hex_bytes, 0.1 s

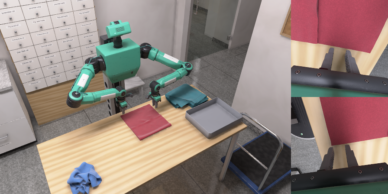R -207 1295 1454, 0 100 0, 54 0 -84, 28. L 68 1301 1534, 1 100 1, -55 0 83, 28. Base. Camera 1369, -1 62 79, 100 1 0

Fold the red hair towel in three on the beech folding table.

800800800800800800BF37F68FF7FC800800800BED800800800
